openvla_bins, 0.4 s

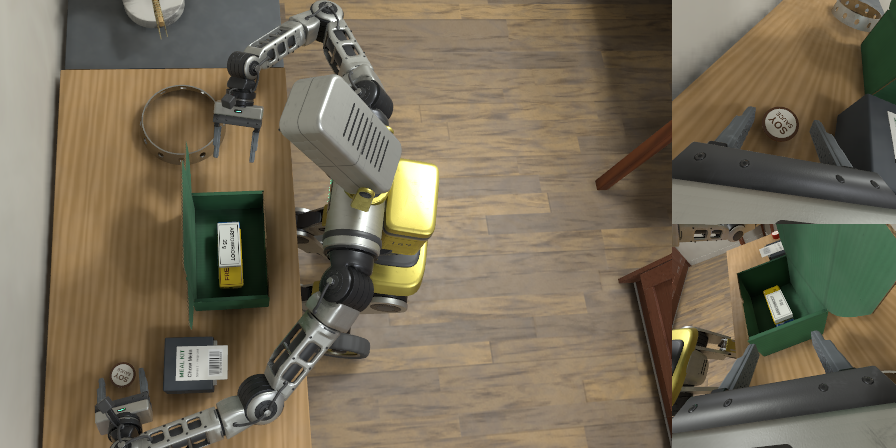R -242 -165 1612, -15 95 26, -99 -13 -8, 74. L -481 350 1523, -29 -57 77, 96 -22 19, 77. Base. Camera 1650, 12 -32 -94

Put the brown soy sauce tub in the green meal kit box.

128 128 128 128 128 128 172 126 127 132 128 128 128 179 128 128 128
